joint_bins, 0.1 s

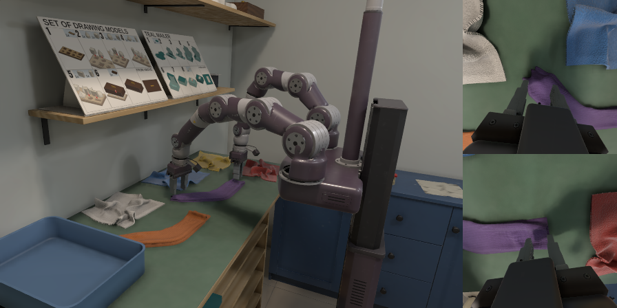R joints 17 42 31 88 10 20 -26, 436 -291 902, 1 6 -100, 0 -100 -6, 30. L joints -19 70 10 52 5 39 -3, 595 -11 907, 12 -10 -99, -33 -94 6, 46. Torso joints 817. Base. Camera -75 1094 1463, 35 -89 -29, -92 -38 5

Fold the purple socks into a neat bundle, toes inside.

129 129 128 127 129 130 125 83 130 130 127 125 135 131 108 126 128 128 128 128
